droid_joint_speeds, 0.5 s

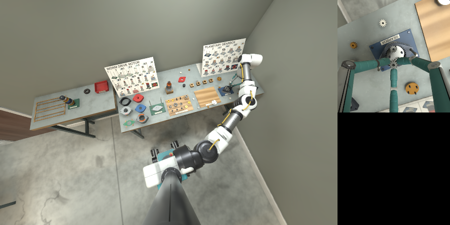R joints 90 69 -83 42 88 -92 -62, 484 -795 103, 0 4 -100, 82 57 2, 16, tips 0 -15 199, 12 6 200, -12 7 199. Torso joints 311. Base. Camera 87 -31 1010, 34 -11 -93, -33 -94 -1

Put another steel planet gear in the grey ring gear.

[-0.13, -0.12, 0.03, -0.26, 0.04, 0.12, -0.15, 0.99, 0.000, 0.000, 0.000, 0.000, 0.000, 0.000, 0.000, 0.000, 0.000, 0.003, 0.000, 0.000, 0.000]
